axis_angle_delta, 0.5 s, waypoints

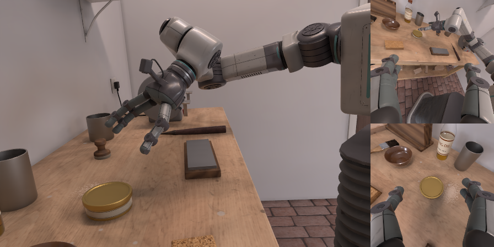R 675 -354 1024, 76 -14 -63, -7 -99 14, 117, tips 0 -68 146, 12 67 147, -12 66 147. L 455 56 1190, 25 -86 -45, -80 -45 40, 126, tips 0 75 145, 12 -74 147, -12 -74 147. Camera 921 101 1168, -63 -73 -25, -74 66 -7

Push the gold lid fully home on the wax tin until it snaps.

right position: -1.9 0.4 1.8; rotation: 0.26 0.97 -0.01 0.3; gripper: 12.6; thumb: 0.0 -0.8 0.0; index: 0.0 0.7 0.0; middle: 0.0 0.8 0.0
left position: 0.1 0.0 -0.1; rotation: 0.13 0.99 -0.01 0.2
